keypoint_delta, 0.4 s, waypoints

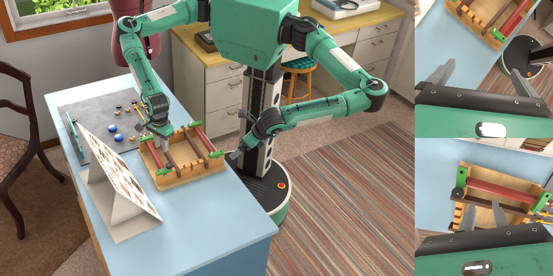R -181 1105 1241, 0 100 -1, -77 0 64, 33. L 130 1030 1154, -43 85 31, 57 -1 82, 110. Base. Camera 1267, 0 65 76, 100 0 0

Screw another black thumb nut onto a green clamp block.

R459503569515501514487501492 L500500499500501500500501500 B500500500
